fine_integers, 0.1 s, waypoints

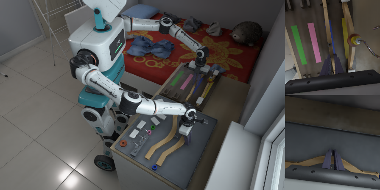R 616 -230 798, 15 -4 -99, -28 -96 0, 11. L 607 218 854, 0 -1 -100, 96 -28 1, 13. Base. Camera 553 -875 1772, -21 68 -70, 96 28 -2
61639,-23045,79772,30808,-4356,2399,1123,60650,21781,85360,25049,18829,-18,1341,0,0,0

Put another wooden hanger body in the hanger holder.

61647,-23059,79825,30812,-4357,2405,3,60694,21858,85160,25125,18914,251,3241,-3,7,1
